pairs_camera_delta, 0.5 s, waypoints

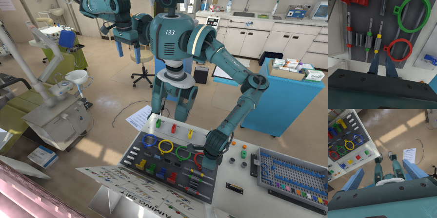R -163 -244 704, 0 73 69, -78 -43 46, 110. L 187 260 669, 0 72 69, 40 -63 66, 19. Base. Camera 1533, 0 -73 -69

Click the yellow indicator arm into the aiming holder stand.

R: position x=+0 y=+0 z=+0 | L: position x=-5 y=+22 z=-7 rotation rx=-0.6 ry=+0.1 rz=-0.1 | base forward=+0 left=+0 turn_left=+0.0
